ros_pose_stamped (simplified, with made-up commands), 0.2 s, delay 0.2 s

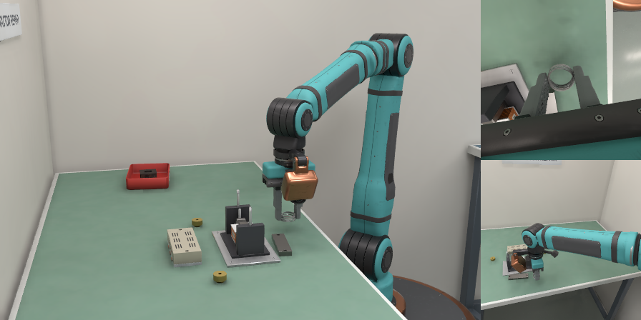R 374 321 902, 0 0 -100, -100 -8 0, 34. Camera 649 1530 1359, -13 -96 -26, -99 14 0
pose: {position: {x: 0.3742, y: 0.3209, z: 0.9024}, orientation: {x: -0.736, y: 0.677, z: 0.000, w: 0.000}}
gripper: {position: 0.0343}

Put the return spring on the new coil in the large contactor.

pose: {position: {x: 0.4326, y: 0.3610, z: 0.9723}, orientation: {x: -0.736, y: 0.677, z: 0.000, w: 0.000}}
gripper: {position: 0.0283}
